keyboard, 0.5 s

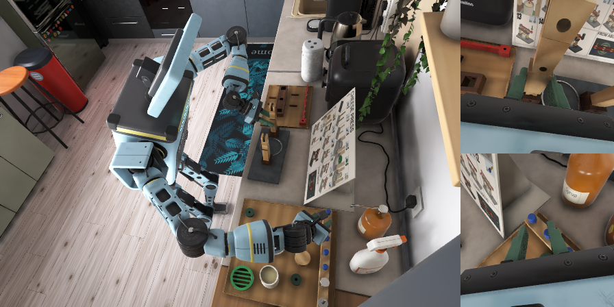R 164 1019 396, 56 65 51, 68 -1 -73, 34. L 22 1012 875, 82 52 -24, -29 1 -96, 33. Base. Camera 2028, -14 81 57, 99 17 0

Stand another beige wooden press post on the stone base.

L> a1 f10 x10
